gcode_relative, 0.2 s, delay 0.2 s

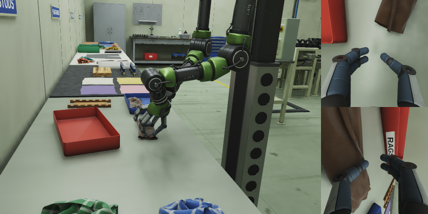R 449 5 865, 83 0 -55, 55 -1 83, 26, tips 0 -22 145, 12 21 146, -12 21 146. L 434 202 888, 27 -20 -94, -96 -16 -24, 27, tips 0 22 146, 12 -21 146, -12 -21 146. Base. Camera 637 1257 1316, -22 -93 -29, -98 21 4

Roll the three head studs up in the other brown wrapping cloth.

T1 G91 G1 X-0.9 Y-0.1 Z9.1 A0.1 B1.8 C0.1 S125.0
T1 M100 (thumb) 0.0 -26.2 -7.9
T1 M100 (index) 0.0 15.5 0.3
T1 M100 (middle) 0.0 13.7 0.3
T2 G91 G1 X0.0 Y0.0 Z0.0 A0.0 B0.0 C0.0 S26.8
